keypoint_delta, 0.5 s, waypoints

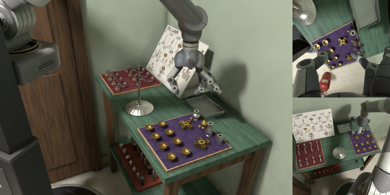R 160 521 928, 0 100 0, 100 0 -6, 59, tips 0 -42 176, 30 124 157, 0 40 178, -30 124 157. Base. Camera 712, 0 51 86, 100 1 0

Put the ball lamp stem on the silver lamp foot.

R503502506498501492507500510t500500500i500500500m500500500r500500500 B500500500
